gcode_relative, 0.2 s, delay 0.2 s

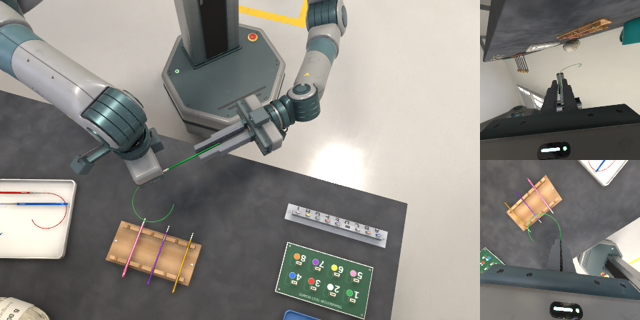R 638 -463 1017, 0 0 -100, -100 0 0, 2. L 638 -350 1007, 0 -100 0, 100 0 4, 13. Camera 947 -422 1775, -31 17 -94, 48 88 0

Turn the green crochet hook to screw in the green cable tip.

T1 G91 G1 X0.0 Y0.0 Z0.0 A0.0 B0.0 C0.0 S0.0
T2 G91 G1 X-0.4 Y-0.4 Z0.0 A0.2 B24.3 C0.1 S12.9
